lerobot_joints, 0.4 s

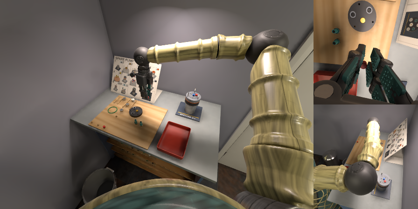R joints 113 36 69 106 -73 -79 22, 712 -84 1066, 0 0 -100, 68 -73 0, 14. Torso joints 667. Base. Head -13 43. Camera 131 -19 1521, 71 -16 -68, -23 -97 0
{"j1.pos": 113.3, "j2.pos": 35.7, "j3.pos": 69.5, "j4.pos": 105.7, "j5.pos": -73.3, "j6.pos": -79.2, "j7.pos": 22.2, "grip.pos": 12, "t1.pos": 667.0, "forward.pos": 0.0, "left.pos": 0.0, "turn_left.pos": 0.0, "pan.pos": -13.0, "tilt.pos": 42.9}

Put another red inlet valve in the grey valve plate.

{"j1.pos": 116.8, "j2.pos": 46.2, "j3.pos": 67.4, "j4.pos": 107.4, "j5.pos": -72.9, "j6.pos": -82.6, "j7.pos": 22.6, "grip.pos": 9, "t1.pos": 667.0, "forward.pos": 0.0, "left.pos": 0.0, "turn_left.pos": 0.0, "pan.pos": -13.0, "tilt.pos": 42.9}
